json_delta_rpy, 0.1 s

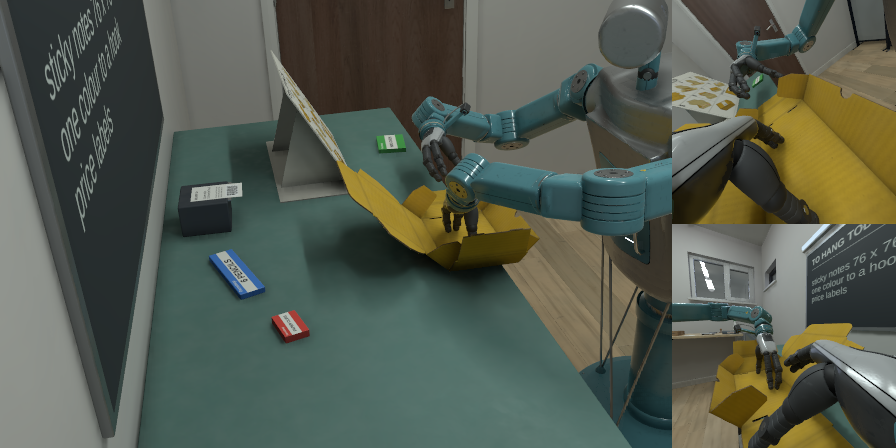R 486 -164 900, -32 72 -61, 69 62 37, 96, tips 15 -12 123, 21 106 124, 4 107 126. L 522 23 836, -9 -4 -99, -8 100 -3, 96, tips 15 12 123, 21 -104 125, 4 -107 125. Base. Camera 940 1329 1582, -11 -88 -46, -99 15 -6

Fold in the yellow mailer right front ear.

{"right": {"position": {"x": 3.1, "y": 4.1, "z": 0.5}, "rotation": {"roll": 2.5, "pitch": 3.0, "yaw": -2.2}}}
